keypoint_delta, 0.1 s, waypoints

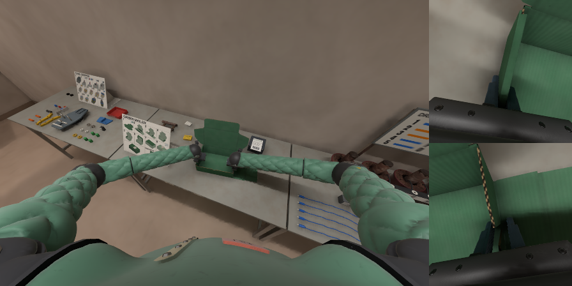R 146 914 540, 7 94 33, 98 0 -20, 26. L -109 904 594, 8 94 34, 98 -1 -21, 9. Base. Head 0 50. Camera 937, 0 77 64, 100 0 0

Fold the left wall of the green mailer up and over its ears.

R501476493489499502502500501 L501507500494500502502499499 B500500500 E500500
